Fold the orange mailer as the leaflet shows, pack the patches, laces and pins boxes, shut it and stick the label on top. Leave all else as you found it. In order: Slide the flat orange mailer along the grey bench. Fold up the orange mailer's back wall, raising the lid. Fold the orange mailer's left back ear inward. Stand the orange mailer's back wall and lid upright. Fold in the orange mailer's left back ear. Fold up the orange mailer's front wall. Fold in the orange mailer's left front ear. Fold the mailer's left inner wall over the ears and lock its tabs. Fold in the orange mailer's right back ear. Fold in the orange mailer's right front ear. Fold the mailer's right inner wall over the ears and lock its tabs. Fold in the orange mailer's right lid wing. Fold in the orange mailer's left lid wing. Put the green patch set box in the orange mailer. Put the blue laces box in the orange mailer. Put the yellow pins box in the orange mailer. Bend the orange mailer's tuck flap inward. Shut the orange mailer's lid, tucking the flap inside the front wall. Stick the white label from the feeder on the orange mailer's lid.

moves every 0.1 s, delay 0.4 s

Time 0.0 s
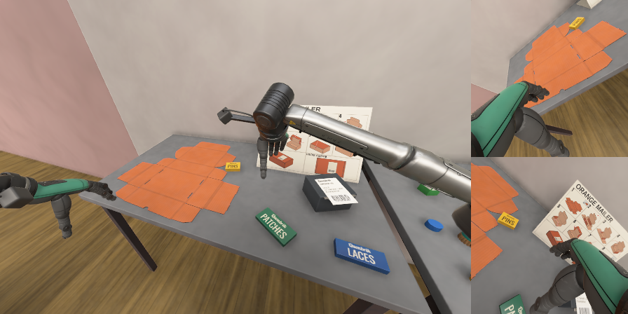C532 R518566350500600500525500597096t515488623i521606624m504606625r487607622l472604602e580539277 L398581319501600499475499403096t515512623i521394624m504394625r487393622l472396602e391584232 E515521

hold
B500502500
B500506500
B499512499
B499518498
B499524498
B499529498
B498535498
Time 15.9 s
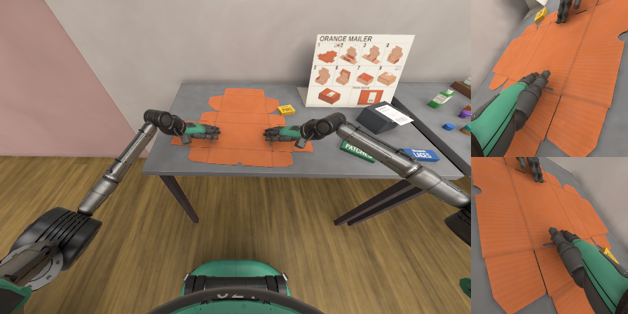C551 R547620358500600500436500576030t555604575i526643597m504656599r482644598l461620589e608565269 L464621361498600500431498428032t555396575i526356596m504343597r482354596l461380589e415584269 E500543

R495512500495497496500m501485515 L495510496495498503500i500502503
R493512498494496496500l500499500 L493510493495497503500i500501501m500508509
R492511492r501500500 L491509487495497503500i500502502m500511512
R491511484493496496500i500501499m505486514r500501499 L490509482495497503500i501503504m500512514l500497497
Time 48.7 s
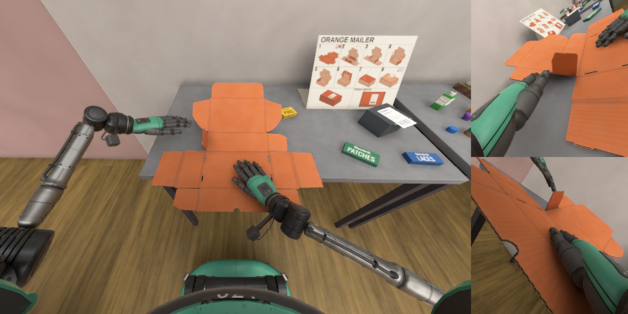C551 R511629317481591537455459579029t555604574i527643598m505653603r483644599l460623586e604586236 L437609357528596509420528446030t556396574i527357597m505347602r482355597l460377585e401580261 E500543

Ri497492508r499497503 L513527510
Ri497491508 L509518506
hold
R504516502m497484514r498497504 L500502502500500500500
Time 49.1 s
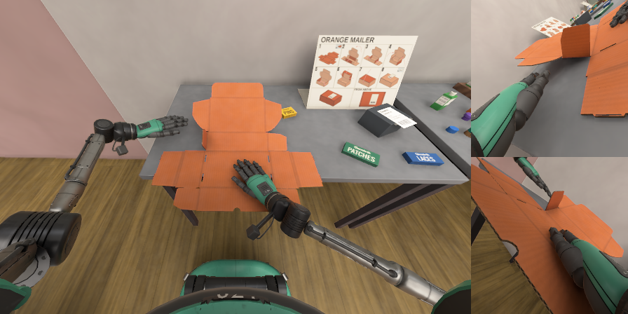C551 R511629318481591537455459579029t555604574i527643597m505653603r483644598l460623586e604586236 L432621370537589525425545451030t556396574i527357597m505347602r482355597l460377585e410580269 E500543

Ri497492508
Rm497485514r499498503
L503501503
L515500509
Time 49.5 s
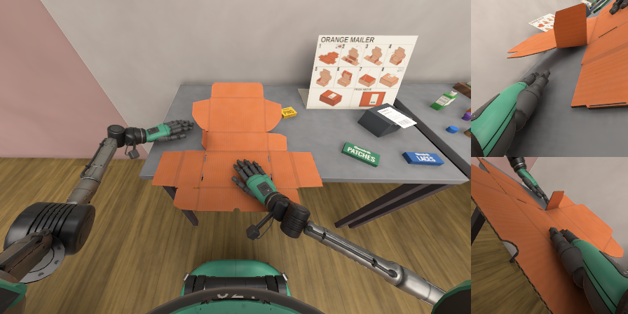C551 R511629318481591537455459579029t555604574i527642597m505653603r483644598l460623586e604586236 L436628373537589525425545451030t556396574i527357597m505347602r482355597l460377585e414580272 E500543

Ri498492509r500496504 L530499515
L539499518499499500500
L540499518
Ri498493508r500498502 L540499518499499499500
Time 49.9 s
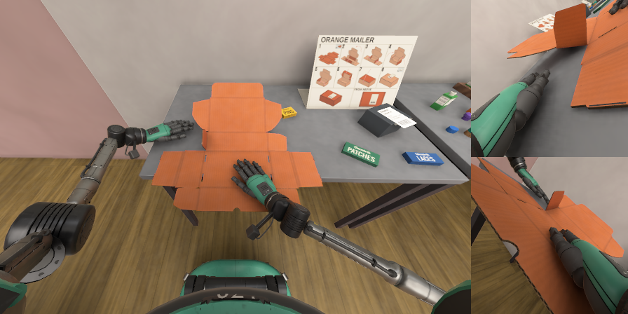C551 R511629318481591536454459579029t555604574i526643597m505653602r482645598l460623586e604586237 L436628373537589525425545451030t556396574i527357597m505347602r482355597l460377585e414581273 E500543

L538498517
Rm497485514 L534492512500500497500
Ri498494507 L526486505500502496500
L516479493498507493500
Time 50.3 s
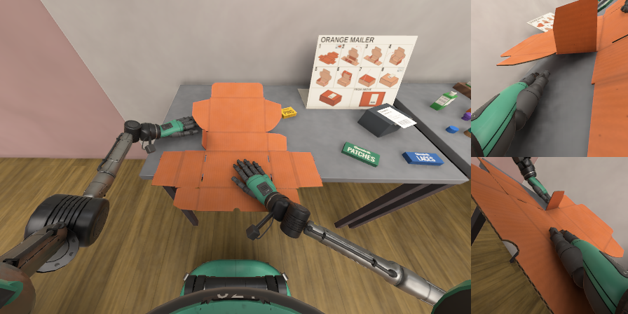C551 R511629318481591536454459579029t555604574i527643597m505653602r482645598l460623586e604586236 L448627378537590525425544450030t556396574i527357597m505347602r482355597l460377585e420580277 E500543

Ri498493508 L509477482494511492500
Ri498492508 L504480476489513494500e489495501
Ri499492508r500497503 L502486475486513497500e490491504
Ri499493507 L501490476484513500500e493490507
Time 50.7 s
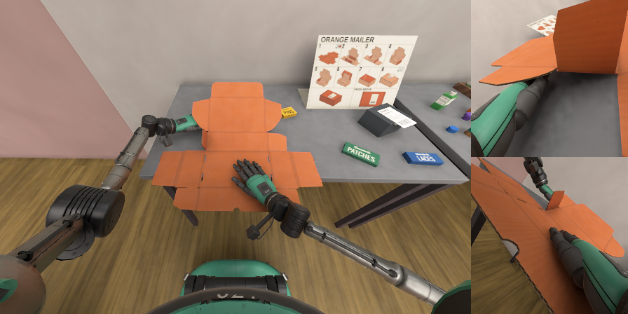C551 R511630318481591536454459579030t555604574i527644596m505654602r482645597l460623586e604586236 L464623383540588524427547451030t556396574i527357597m505347602r482355597l460377585e426579281 E500543

L501491477484512501500e496490507
Ri499492507m497484515 L502492478483510503500
L502491480482508505500
Ri499492508 L502491480482508506500t500500501
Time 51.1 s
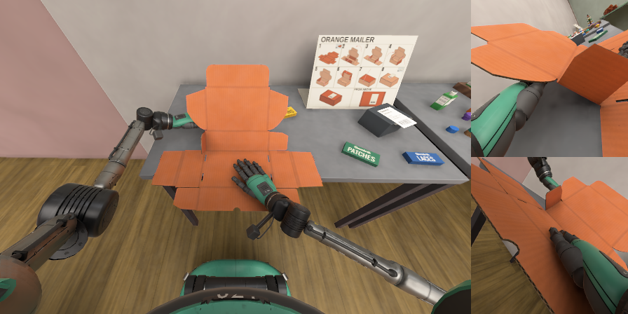C551 R511629318481591536454459579030t555604574i526644597m505654602r482645597l460623586e604585237 L467615373550587506423547457029t556396574i527357597m505347602r482355597l460377585e423578281 E500543

Ri499491509 L502492480482508506500
L503493476482507506500
L504495472482506505500t502501500
L505496468481505505500t502501500
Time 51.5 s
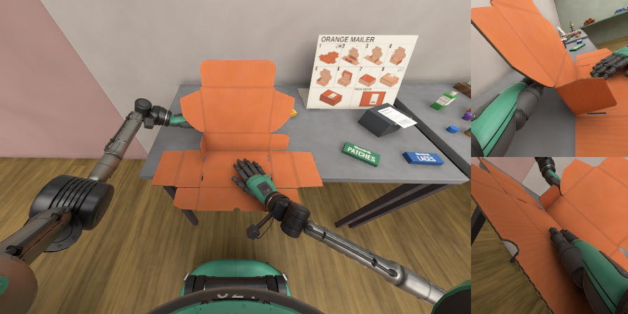C551 R511629318481591536454459579030t555604574i527644596m505654602r482645597l460623586e604585237 L467610362545587479415534460029t555396574i527357597m505347602r482355597l460377585e422574284 E500543

Rr500497504 L506497468482504505500t503501500
L506499475487504503500
Ri499491510m497483515 L505501485t509504502
Ri498491510r500497503 L502504502504501499500t511505503
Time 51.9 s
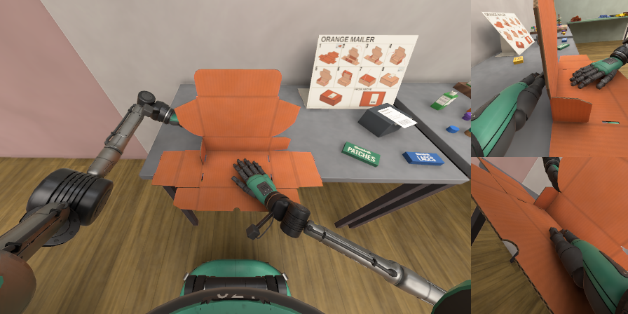C551 R511629318481591536454459579030t555604574i527644596m505654602r482645597l460623586e604586236 L468607351535581453409517462029t553395575i527357597m505347602r482355597l460377585e421572285 E500543

Rr500498502 L500507515512500498500t512505503
Ri498492509r500498503 L498509525517498496500t513506503i502501502
Rm496484515 L496509531520497495500t512506503i500500501
Ri498493508r500498502 L495509533520496495500t510506503
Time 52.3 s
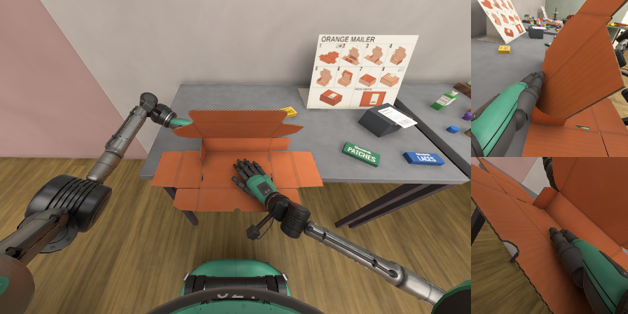C551 R511629318481591536454459579029t555604574i527643596m505654602r482645598l460623586e604585236 L469604341531572438408507462026t545391572i524355595m504347602r482355597l460377585e421574282 E500543

Ri498492509 L493508532519495495500t507505502
Ri499492508r500498502 L481506522513496498500t503502502
L468503510506497502500t502501500
Ri499492508 L455499499500498505500t498499500
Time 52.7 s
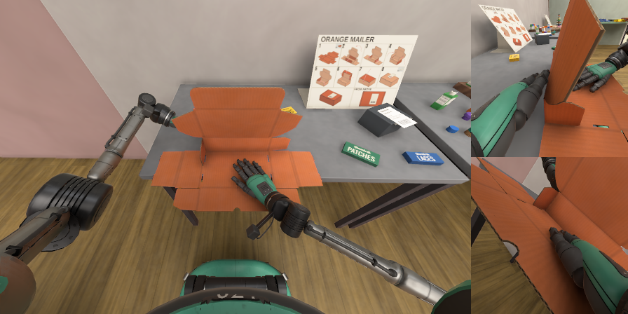C551 R511629318481591536454459579030t555604574i527644597m505654602r482645597l460623586e604585237 L469607350537580453410518461030t558397574i527356597m504347602r482355597l460377585e421574284 E500543

Ri499493506m496485513 L448498493496499507500t499500500
Ri499493506r500499500 L445497490494499508500t494497499
Ri499493505r500499499 L446496490494500508500t494497499
Ri499494505 L446496489494500508500t495497499
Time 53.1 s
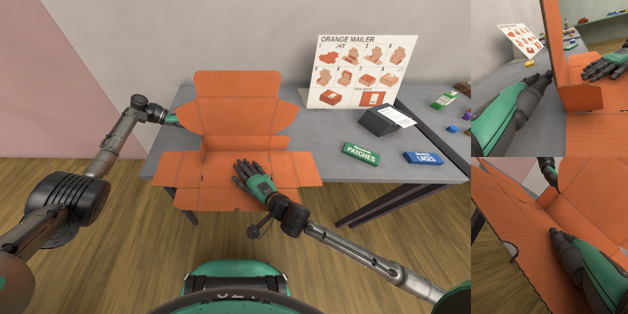C551 R511629318481591536454459579029t555604574i527643598m504653603r482644599l460623586e604585237 L464609359542586470413529460034t564401576i527356597m504347602r482355597l460377585e420572284 E500543

Ri499495504m497486513r500500498 L449497490494500507500
Ri499494505r500498500 L467498494496499505500
Ri499493506r500497501 L488500499498500502500
Rr500498501
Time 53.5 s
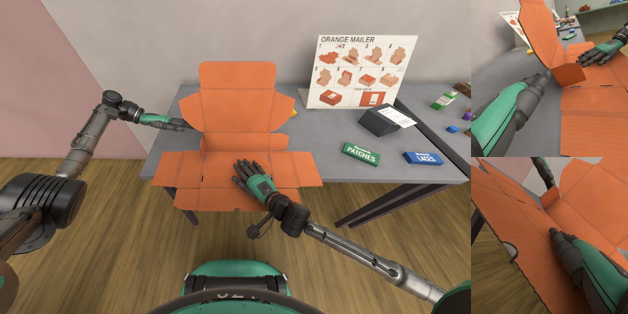C551 R511629318481591536454459579029t555604574i527643598m504653603r482644599l460623586e604585237 L440607354533588466411517457032t558398575i527356597m504347602r482355597l460377585e411569282 E500543

Ri499492507m496484515
Rt499500500r500499502
Ri499493507m496483515r500499503
Rt501500500i499493508 L503502495500497500500e490507487
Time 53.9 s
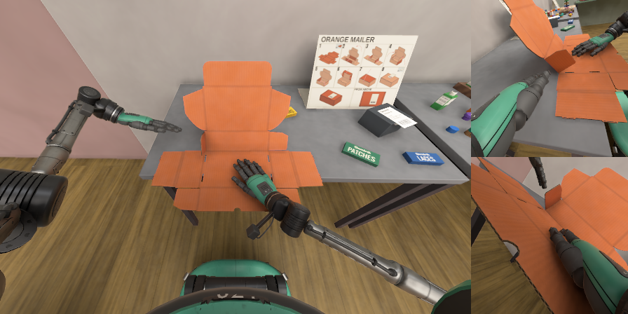C551 R511629318481591536454459579030t555604574i527644595m504654601r482644595l460623586e604585237 L425606351527588462411509456030t556396575i527356597m504347602r482355597l460377585e406565281 E500543

Rt500500501m496483516r500498503 L509501481500493499500
Rt501500500 L513501469500490499500
Ri498492509m496483516r500496505 L516501460500487498500
Rt500501500i498491510 L520500455500484497500
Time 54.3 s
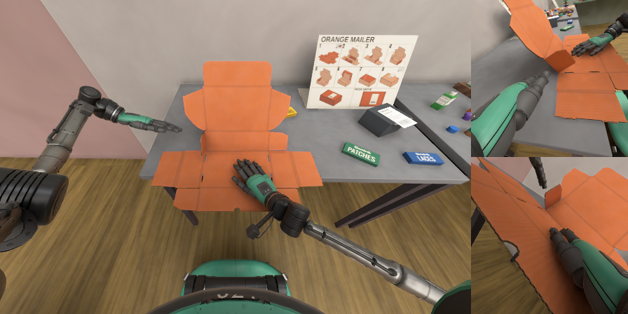C551 R511629318481591536454460579030t555604574i527643595m505654601r482645596l460623586e604586237 L426606351527588462411509456030t556396575i527356597m504347602r482355597l460377585e407565281 E500543

Rm496482516r500497504 L522500450500483497500
Ri499492509 L523499449500483497500
Rt501499500i499492509r501497504 L526500452500483497500
Rt500499500 L529501456500484497500
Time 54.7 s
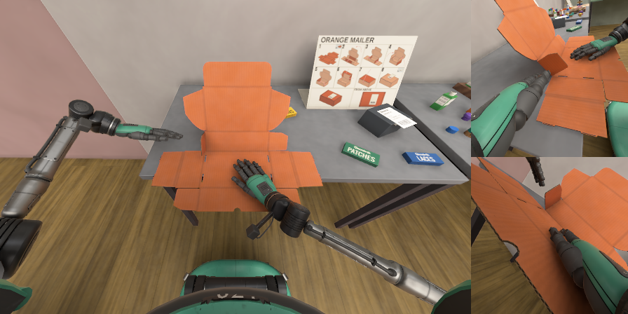C551 R511630318481591536454459579030t556604574i527644596m505654601r482645597l460623586e604586237 L431607337534588467419510442030t556396575i527356597m504347602r482355597l460377585e397574263 E500543

Rr501498503 L535502468499485497500
L543503483498486498500
Rt500501500 L550504497498487498500
Rt499501500r500499501 L554504503498487498500
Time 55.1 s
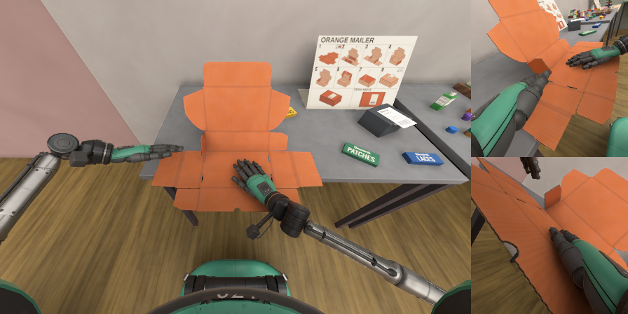C551 R511629318481591536454459579029t556604574i527644597m504653602r482645598l460623586e604586237 L441606318544587478437513424030t556396575i527356597m504347602r482355597l460377585e389577233 E500543

Rt500500501r500498502 L555504506499486497500e522523506
L555504507499486497500e531530507
Rm496483516 L548503513499489498500
L537501520500493499500
